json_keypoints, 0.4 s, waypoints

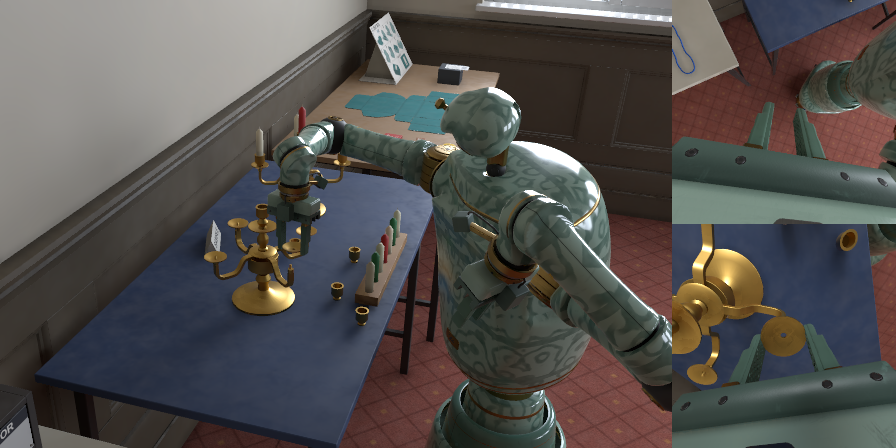R 455 -239 203, 2 5 -100, -69 72 2, 49. L 334 352 383, 14 -41 -90, -94 -34 1, 26. Base. Camera 813 1161 985, -28 -85 -45, -96 29 3
{"right": {"points": [452.0, -245.0, 322.9, 478.3, -264.3, 202.4, 430.8, -214.6, 203.7]}, "left": {"points": [317.5, 400.2, 491.2, 312.8, 343.7, 382.9, 356.0, 359.3, 382.7]}, "base": [0.0, 0.0, 0.000]}

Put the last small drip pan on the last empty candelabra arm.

{"right": {"points": [488.1, -212.1, 313.1, 504.8, -236.0, 193.1, 467.9, -190.2, 193.2]}, "left": {"points": [317.3, 400.3, 491.2, 312.6, 343.6, 383.0, 355.8, 359.2, 382.7]}, "base": [-0.1, 0.1, 0.000]}
